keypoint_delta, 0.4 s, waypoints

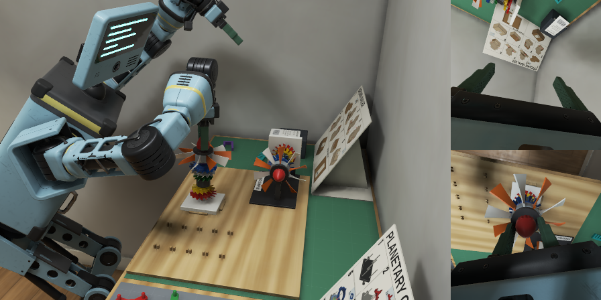R -56 492 1204, 0 100 1, -18 -1 98, 43. L 36 236 1464, 70 71 8, -11 0 99, 110. Base. Camera 1503, 1 39 92, 100 -2 0

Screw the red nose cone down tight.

R501500500529501515469501486 L500500500 B500500500
